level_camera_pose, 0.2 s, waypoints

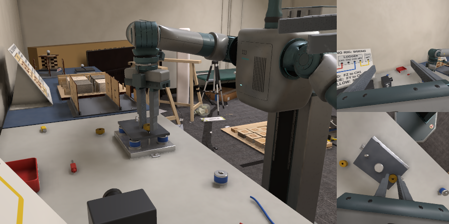R -61 292 833, 0 100 0, 82 -1 -57, 29. L 200 19 470, -100 7 6, 5 -15 99, 128. Base. Camera 371, 0 29 96, 100 1 0
R485573458500600500582499443029 L550505368400507506505485599128 B500500500

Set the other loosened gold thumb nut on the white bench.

R482566458500600500557500418021
